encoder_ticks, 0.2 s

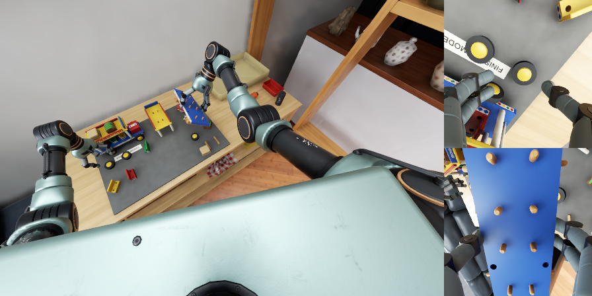R joints 55 -13 43 31 -105 96, 604 24 1000, -23 57 -79, 13 -78 -61, 81, tips 0 -49 145, 12 49 147, -12 49 146. L joints 23 33 69 31 -94 -50, 515 495 848, 1 0 -100, -78 62 -1, 61, tips 0 39 145, 12 -38 147, -12 -39 147. Torso joints 770. Base. Camera 117 -11 1512, 45 -10 -89, -21 -98 0
2676,1902,2541,2404,855,3136,81,0,-49,145,12,49,147,-12,49,146,2307,2429,2829,2399,983,1478,61,0,39,145,12,-38,147,-12,-39,147,770,0,0,2048

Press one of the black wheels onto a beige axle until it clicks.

2676,1903,2543,2405,853,3136,67,0,-5,134,12,13,141,-12,13,141,2317,2428,2765,2393,1022,1332,61,0,39,145,12,-38,147,-12,-40,147,770,0,0,2048
